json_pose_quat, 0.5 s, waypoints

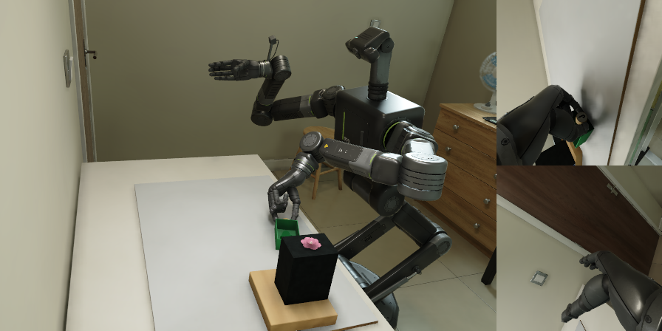R 523 -254 1168, 87 49 -1, 48 -86 -14, 96, tips 15 -12 123, 21 106 124, 4 106 125, -13 107 122, -28 104 102. L 495 289 888, 11 72 -69, -91 36 22, 11, tips 15 -28 125, 15 -64 126, 6 -43 74, -10 -40 66, -22 -39 59. Base. Camera 954 1085 1484, -35 -83 -44, -93 34 10
{"right": {"position": [0.523, -0.254, 1.168], "rotation": [0.226, -0.698, -0.131, -0.667], "gripper": 0.096, "thumb": [0.015, -0.012, 0.123], "index": [0.021, 0.106, 0.124], "middle": [0.004, 0.106, 0.125], "ring": [-0.013, 0.107, 0.122], "little": [-0.028, 0.104, 0.102]}, "left": {"position": [0.495, 0.289, 0.888], "rotation": [0.256, -0.481, 0.783, 0.300], "gripper": 0.011, "thumb": [0.015, -0.028, 0.125], "index": [0.015, -0.064, 0.126], "middle": [0.006, -0.043, 0.074], "ring": [-0.010, -0.040, 0.066], "little": [-0.022, -0.039, 0.059]}, "base": [0.000, 0.000, 0.000]}

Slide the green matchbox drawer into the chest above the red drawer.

{"left": {"position": [0.494, 0.292, 0.908], "rotation": [0.257, -0.477, 0.785, 0.299], "gripper": 0.000, "thumb": [0.016, -0.044, 0.120], "index": [0.017, -0.050, 0.121], "middle": [0.007, -0.043, 0.069], "ring": [-0.010, -0.040, 0.061], "little": [-0.021, -0.040, 0.056]}}
